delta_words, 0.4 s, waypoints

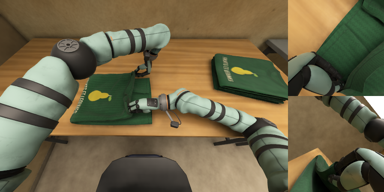R -46 370 156, -66 75 0, -75 -66 0, 0, tips 14 38 102, 17 49 105, 4 46 104. L -43 366 366, -85 53 0, -53 -85 0, 0, tips 12 -35 103, 15 -48 105, 3 -46 104. Base. Head 0 42. Camera 426, 0 85 53, 100 0 0

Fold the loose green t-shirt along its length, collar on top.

R right 6 down 10 near 1 tipleft 1 open 1t502514494i500486495m501498498 L right 7 down 11 near 1 tipleft 2t503484493i501514494m500505497 B500500500 E500500
